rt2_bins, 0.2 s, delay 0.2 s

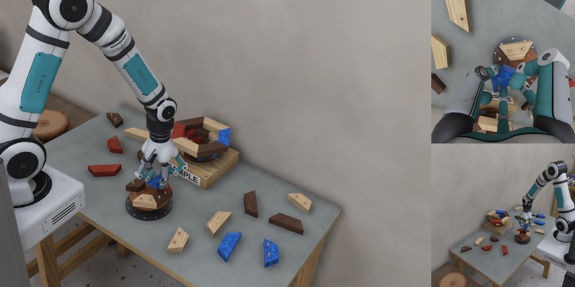R 434 -133 125, 0 0 -100, 59 81 0, 41, tips 0 -24 152, 26 -8 108, 18 25 150, -18 25 151, -25 -9 108. Base. Camera -464 -790 1048, 72 39 -58, 52 -85 8

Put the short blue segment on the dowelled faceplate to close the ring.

0 118 142 127 127 127 204 213 128 128 128 128 128 128 128 128 128 128 128 128 128 128 128 128 128 128
